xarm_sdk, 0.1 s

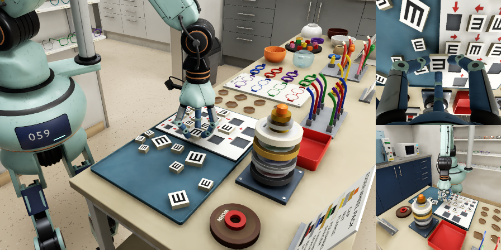R 372 333 57, 0 -2 -100, 17 99 -2, 35, tips 0 -27 147, 25 15 147, -18 11 145. Base. Camera 905 -59 485, -70 48 -52, 57 82 -2
arm.set_servo_cartesian([371.8, 333.3, 56.9, -179.1, 0.0, 170.4])
arm.set_gripper_position(212)
arm.move_thumb(0.0, -26.9, 146.8)
arm.move_index(24.9, 15.0, 146.5)
arm.move_middle(-18.0, 11.2, 144.9)
base.move(0.0, 0.0, 0.0)

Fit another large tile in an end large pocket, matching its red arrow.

arm.set_servo_cartesian([383.3, 374.3, 52.9, -179.7, 0.2, 169.8])
arm.set_gripper_position(123)
arm.move_thumb(0.0, -16.8, 143.2)
arm.move_index(14.3, 4.5, 141.5)
arm.move_middle(-11.5, 7.8, 142.0)
base.move(-0.1, -0.2, 0.0)
